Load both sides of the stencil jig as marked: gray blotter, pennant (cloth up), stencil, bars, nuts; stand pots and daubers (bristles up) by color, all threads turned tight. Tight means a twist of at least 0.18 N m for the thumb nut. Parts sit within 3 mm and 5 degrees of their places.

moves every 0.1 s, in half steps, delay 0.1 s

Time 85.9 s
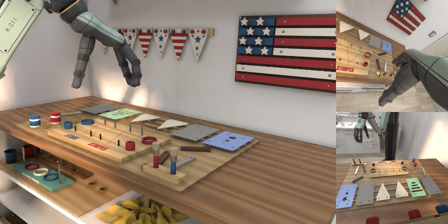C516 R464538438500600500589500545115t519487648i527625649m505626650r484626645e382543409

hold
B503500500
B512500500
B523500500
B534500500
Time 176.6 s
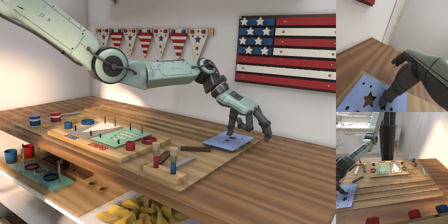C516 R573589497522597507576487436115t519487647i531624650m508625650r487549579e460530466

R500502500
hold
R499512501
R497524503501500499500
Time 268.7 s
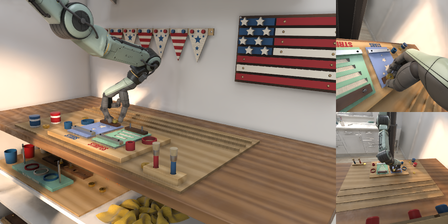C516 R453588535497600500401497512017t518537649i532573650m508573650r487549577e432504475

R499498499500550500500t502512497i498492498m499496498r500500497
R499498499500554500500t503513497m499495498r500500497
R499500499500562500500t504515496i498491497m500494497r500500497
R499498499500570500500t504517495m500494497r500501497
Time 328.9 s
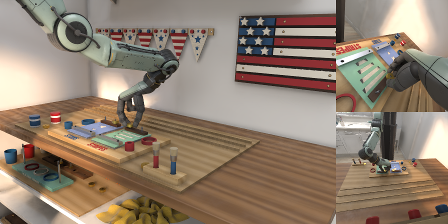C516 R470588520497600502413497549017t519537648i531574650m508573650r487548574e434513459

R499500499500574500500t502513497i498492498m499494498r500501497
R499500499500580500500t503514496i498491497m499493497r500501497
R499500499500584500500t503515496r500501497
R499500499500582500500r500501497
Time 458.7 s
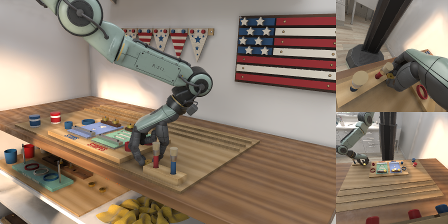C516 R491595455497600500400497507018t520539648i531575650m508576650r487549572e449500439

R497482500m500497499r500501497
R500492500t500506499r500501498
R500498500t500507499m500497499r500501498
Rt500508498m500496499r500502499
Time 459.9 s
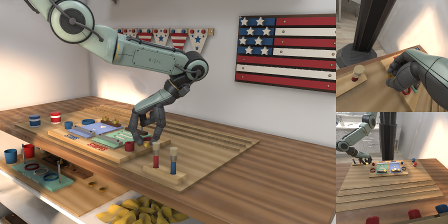C516 R488586474497600501402497521018t520539648i531575649m509576650r487551568e444503445

R485488599503522500500
R486486601503522500500
R485488599503524500500
R486490592503522500500
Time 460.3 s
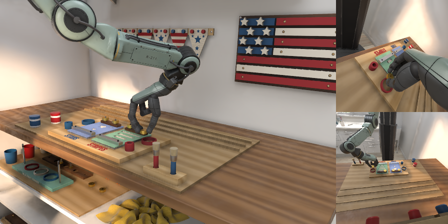C516 R484583496497600502407497537018t520539648i531575649m509576650r487551568e443501453

R489492575503516500500
R492494551503512500500
R498502523
R500506503
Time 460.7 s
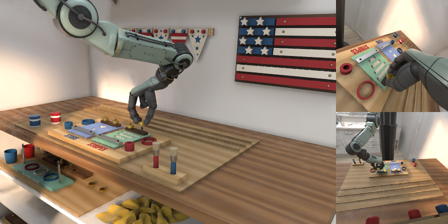C516 R481582510497600503412496548018t520539648i531575649m509576650r487551568e442500457

R501506499
hold
hold
hold
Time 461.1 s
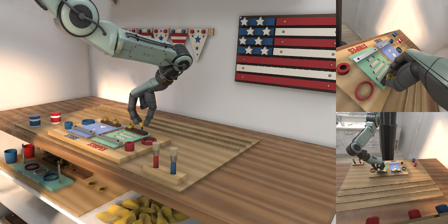C516 R482583510497600503412496548018t520539648i531575649m509576650r487551568e443499457

hold
R500502497503500500500
R500502497504500499500
R501504499
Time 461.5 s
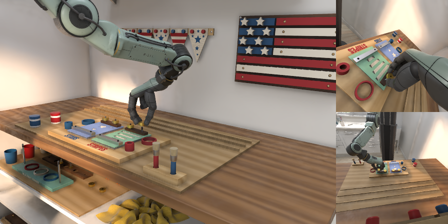C516 R482583510497600505412496548018t520539648i531575649m509576650r487551568e442500456

R500504500t500508498
R500508500
R500514500
R500516500
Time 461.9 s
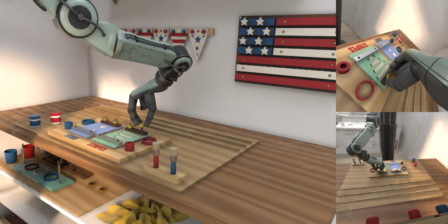C516 R482585510498600505412496548018t520539648i531575649m509576650r487551568e443499457

R500512500
R500506500
R500502500
hold
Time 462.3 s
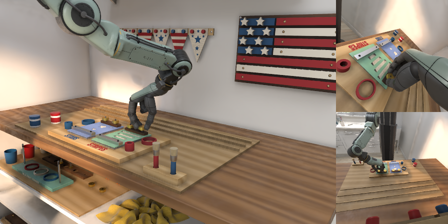C516 R482587510498600505412496548018t520538648i531575649m509576650r487551568e444498457

hold
R500500500499526501500t500513497i499495499m499492497
R499502501496552501500t500514496i499494499
R499502501494562500500
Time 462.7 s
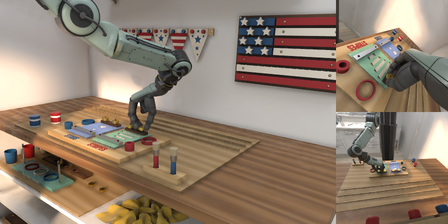C516 R482588510498600504419496559017t520539648i531575650m508575649r487551568e439504453

R499502501497566500500
R499502501500570500500
R499502501500574500500
R500502500500576500500
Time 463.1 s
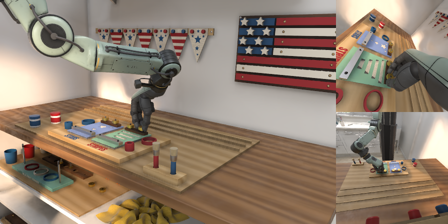C516 R481587510499600503458497591017t519538648i531574650m508574649r487551568e423516443

R500502500501576499500
R500502500501574499500
R500502500501570499500
R500502500500566497500
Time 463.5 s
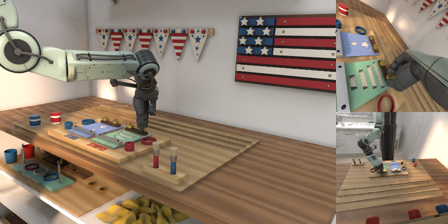C516 R481587510500600503513497599017t519539648i531574650m508574649r487551568e406522435

R500502500500560497500
R500502500500554500500
R500504500500552500500
R501502501499550499500
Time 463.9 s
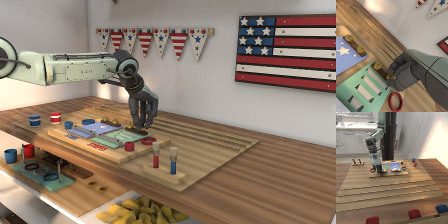C516 R481587510501600503554497584017t519539648i531574650m508574649r487551568e397524431

R500502500499546499500
R500502500501546499500
R500502500500546500500
R500502500500546500500
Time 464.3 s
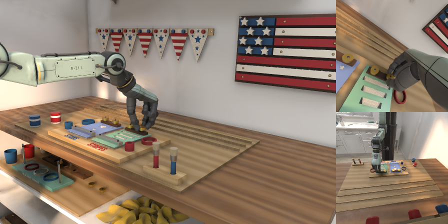C516 R481587510503600503580496560017t519539648i531574650m508574649r487551568e393525431

R500502500500548500500
R501502499500550500500
R503502500499552501500
R501502501499554501500
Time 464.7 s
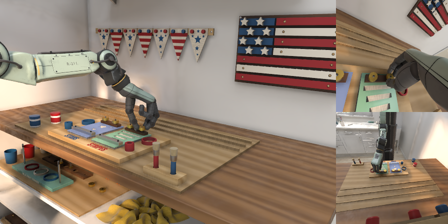C516 R481588511503600502596496527017t519539648i531574650m508574649r487551568e394524434

R500502500500558500500
R501502499500562500500
R503502500499568501500
R501502501499574501500
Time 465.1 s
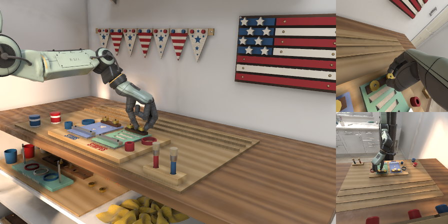C516 R481588511504600501598496481017t519538648i531574650m508574649r487551568e399522444

R503502500499578501500
R503502500499578501500
R501502499499578501500
R501502499500576503500
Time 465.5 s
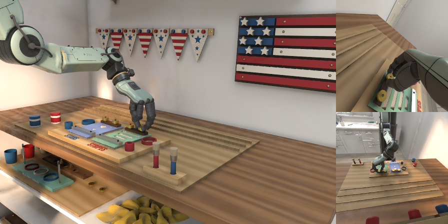C516 R481588511504600499571496430017t519538648i531574650m508574649r487551568e409514461

R501502499500568503500
R501500499500560503500
R501502499500556503500m500495498
R500502500500544503500t501507498i500498499m500497499
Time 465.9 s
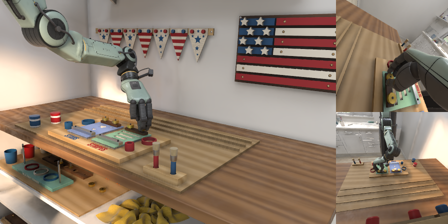C516 R481588511502600498529497404017t519538648i531573650m508574649r487551568e422502476

R500500497500526503500t500499500i500501500m500499500
R500500497500512503500m500501500
hold
Rt501500500i500501500
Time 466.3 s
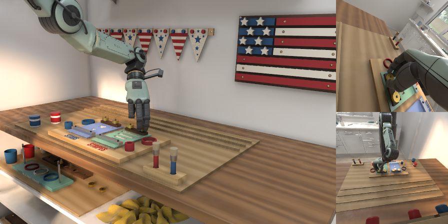C516 R481588511501600497511497401020t519535649i531575650m508575649r487551568e426497479

Rt500499500i500502500m500502500
Rt500497500i500505500m500504500
Ri500504500m500503500
Rr500500501
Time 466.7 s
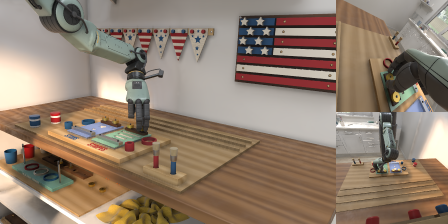C516 R481588511500600497512497401027t519533649i531579650m508578649r487551568e426497479

R499500501501494499500m500501500r500498505
R500502503501476499500r500499506
R499502501500456500500m500501500r500499507
R497500500500448500500r500499506
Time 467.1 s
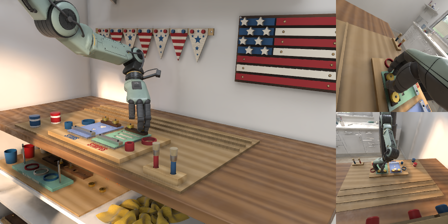C516 R481588511501600498529497404028t519532649i531580650m508579649r487550574e421503474

R499500499500442500500r500499505
R499502499500434500500r500499503
R499502499501428499500
R499502499501424499500
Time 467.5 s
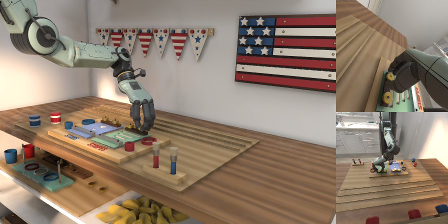C516 R481588511501600498571498429028t519532649i531580650m508580649r487548579e409515460

R499500499501420499500
R500500497501420499500
R500500497501424499500
R500502500501430499500
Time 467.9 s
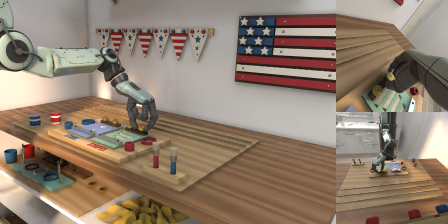C516 R481588511502600499598497482028t519532649i531580650m508580649r487548579e399522443

R500502500503436497500
R500500500503442500500
R501500499503446500500
R503500500503448500500
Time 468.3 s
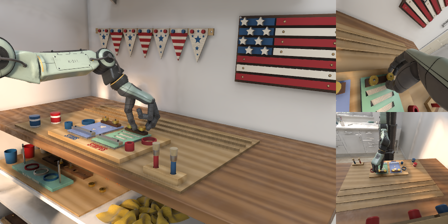C516 R481588511503600501596497527028t519532649i531580650m508580649r487548579e394524434

R501502499500450500500
R501502499500452500500
R500502500503452500500
R500500500503452500500
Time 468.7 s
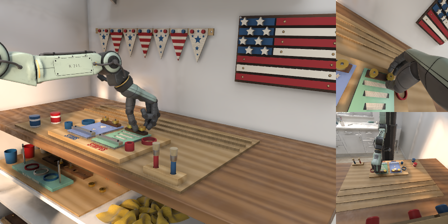C516 R481588511503600502580497560028t519532649i531580650m508580649r487548579e394525431

R501500499500454500500
R501500499500452500500
R501500499500450500500
R503500500500450500500
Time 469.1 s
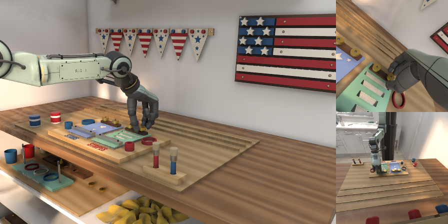C516 R481588511502600503552496585028t519532649i531580650m508580649r487548579e398524432

R501500499500448500500
R501498499500444500500
R501500499500440500500
R503500500499434501500
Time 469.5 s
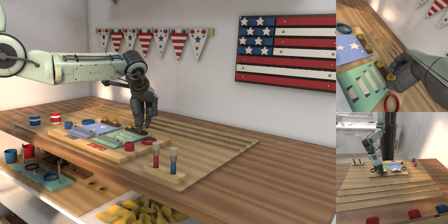C516 R481588510502600504513496599028t519532649i531580650m508580649r487548579e407522435

R503500500499428501500
R503500500499424501500
R500500500499424501500
R501500501499426501500
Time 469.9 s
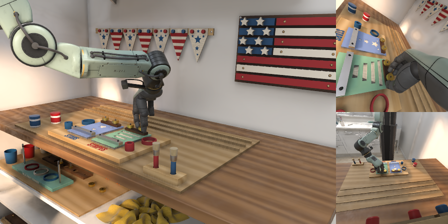C516 R481588511500600504458497591028t519532649i531580650m508580649r487548579e425515444

R501500501499432501500t500503500i500497500m500498500
R500498500499444501500t500505500i500496500m500496500
R499500499497452500500i500495500
R500500500499454499500t500499500i500495500m500496500
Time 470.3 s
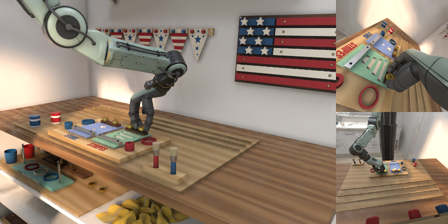C516 R481588511498600503423497563022t519535649i531576650m508576649r487548579e439504453

R501500501500460500500t500499500i500495500m500496501
R500500500499476501500i500501500m500496501
R500500500497498500500t500502500i499498500m501500500
R501500499499524499500t501508498i499496498m500499498r500500499
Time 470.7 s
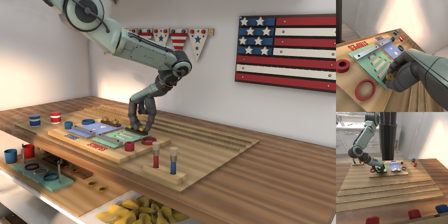C516 R481588511498600502413497548020t519534649i531575650m508573650r487548579e445497459

R500500497500542500500t501512497i499493498m500497497r500500496
R499500499500548500500t501511497i499493498m500495498
R499500499500548500500t502512497i499492498m500494498r500500496
R499500499500558500500t503514497r500500497
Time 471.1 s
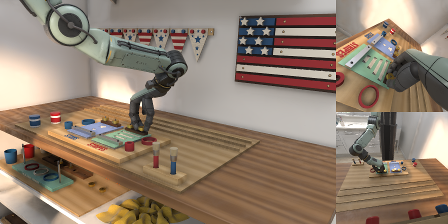C516 R481588511498600502433497575017t518537648i531573650m508573649r487548575e435508450

R499500499501568499500r500500497
R499498499501574499500t504513496r500501497
R499500499503576500500r500501497
R497500500501576499500
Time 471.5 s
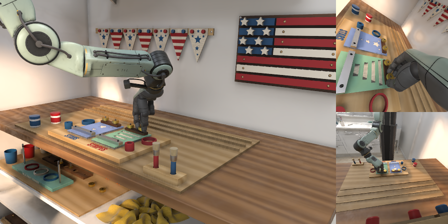C516 R481588510499600503481497598017t518537648i531573650m508573649r487549571e418518440

R497500500500572500500i498492497r500501497
R497500500500566500500
R497498500501562499500
R497498500500556497500r500502499
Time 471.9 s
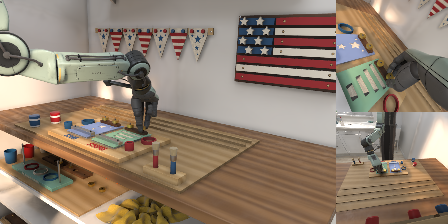C516 R481588510500600503532497595017t519537648i531573650m508573649r487550568e403523434

R497500500499552499500
R497500500500552500500
R499498501501550499500
R499498501500546497500
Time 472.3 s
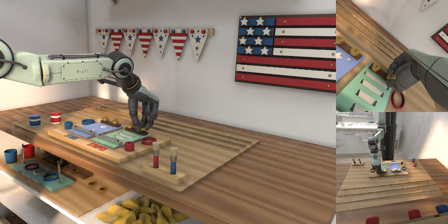C516 R481588510502600503566497575017t519537648i531573650m508573649r487552567e395524431

R497498503499546499500
R497500503500548500500
R499500501500548500500
R499498501499548499500
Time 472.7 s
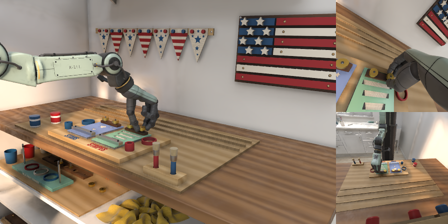C516 R481588510503600503588497547017t519537648i531573650m508573649r487552567e393525431

R497498503499548499500
R497498503500550500500
R499498501499554501500
R500498503497560500500
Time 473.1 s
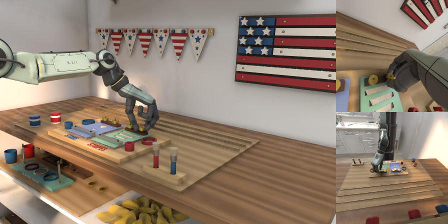C516 R481588510503600502599497510017t519538648i531573650m508573649r487552567e395524436

R499498504497564500500
R499498504499568501500
R500498503499574501500
R500498503499578501500
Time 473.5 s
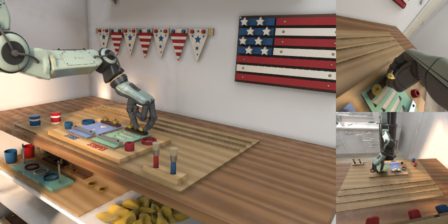C516 R481588511503600500591497460017t519538648i531573650m508573649r487552567e402521448

R501498504497578500500
R501498504497576500500
R500498503499574501500
R500498503500566503500t504513497
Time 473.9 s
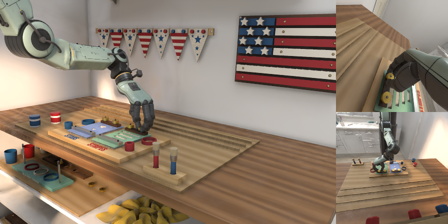C516 R481588511503600499555497416016t519538648i531573650m508573649r487552567e413511466

R503498503499558501500
R503498503499554501500
R501498501500544503500t502507498i499496499m500497499
R501496501500528503500t500500499i500500501m500499500
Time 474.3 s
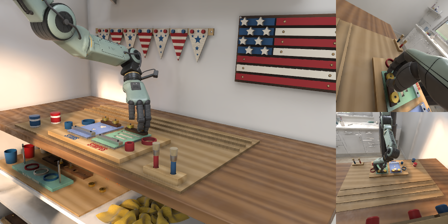C516 R481588511501600498518498402017t519538648i531574650m508573649r487552567e424500477

R501496501499514501500t500499500i500501500m500501500
hold
Rt500499500i500501499m500501499
Ri500501500
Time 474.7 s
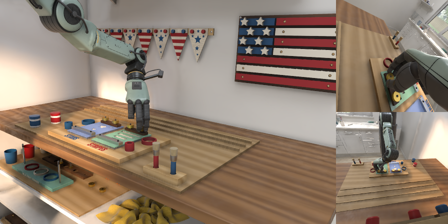C516 R481588511501600497512497401021t519536648i531575650m508575649r487552567e426497480

Rt500497500i500504500m500504500
hold
R500500500500496500500t500499500i500502500
R500500500500478500500t501499500i500501500m500502500r500498505
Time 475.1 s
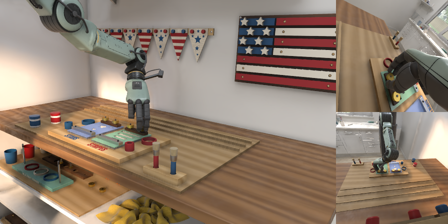C516 R481588511501600497513497401027t519533648i531579650m508579649r487552567e426497479

R499500499500460500500r500499506
R497500497500452500500i499501500r500499506
R499498499500448500500r500499506
R499500499500438500500r500498505
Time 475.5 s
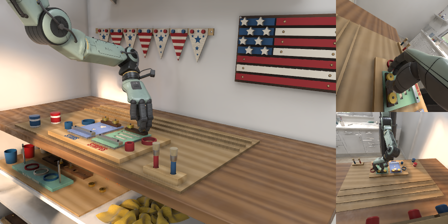C516 R481588511501600497546497411028t519533648i531580650m508580649r487550575e416508470

R499502499500430500500r500498504
R499502499501424499500t500499501
R499500499501420499500
R497500497501420499500r500500501
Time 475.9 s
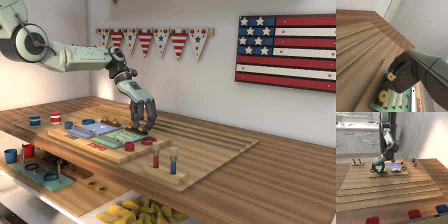C516 R481588511502600498587498450029t519532649i530580650m508580649r487548579e404519453

R500502497501424499500
R501502499503428500500
R501502499503434500500
R500502500503440500500
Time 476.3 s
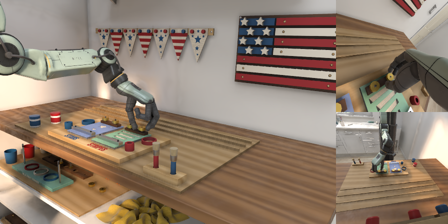C516 R481588511502600499600498503029t519532649i530580650m508580649r487548580e396524438

R500500500503444500500
R501500499501448499500
R501502499501452499500
R500502500503452500500
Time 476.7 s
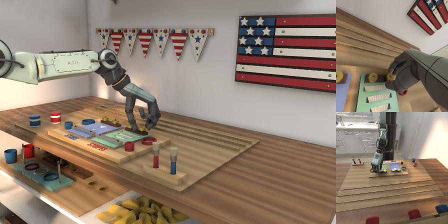C516 R481588511503600501591497542029t519532649i530580650m508580649r487548580e394525432

R500500500501454501500
R500500497501454501500
R501500499500454500500
R501502499500454500500
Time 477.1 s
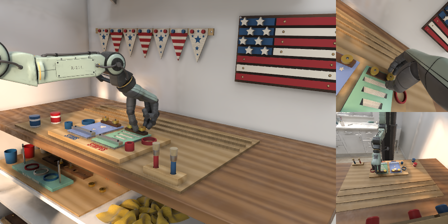C516 R481588511502600502570497571029t519532649i530580650m508580649r487548580e395525431

R501502499500452500500
R501500499501450501500
R500498500501446501500
R503498500500442500500
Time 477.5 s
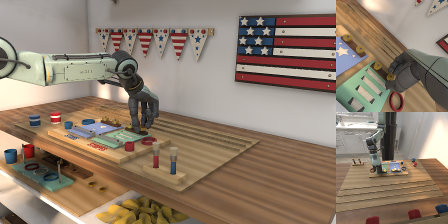C516 R481588511501600503538497592029t519532649i530580650m508580649r487548580e401524433

R501500499500440500500
R501500499500436500500
R501500501500430500500
R501500501499424501500
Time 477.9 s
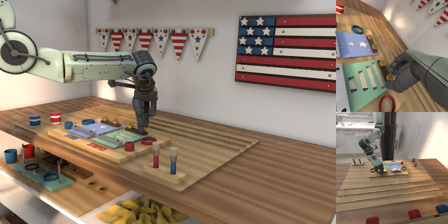C516 R481588511500600504490496599029t519532649i530580650m508580649r487548580e414520438

R503500500499424501500
R503500500499426501500
R501500499499430501500t500504500i500497500m500498501
R500500500499440501500t500506500i500495500m500496501
